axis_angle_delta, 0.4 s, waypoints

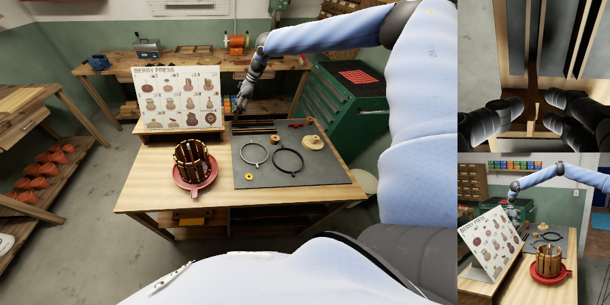R 901 -208 1003, 1 38 -92, -99 12 4, 23, tips 0 -23 176, 15 22 178, -15 22 178. Base. Head -10 50. Camera 135 -21 1540, 63 -11 -77, -18 -98 0

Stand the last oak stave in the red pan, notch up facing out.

position: 0.0 0.1 -0.2; rotation: -0.23 -0.94 -0.25 0.3; index: 0.0 0.0 0.0; middle: 0.0 0.0 0.0
base: 0.0 0.0 0.0
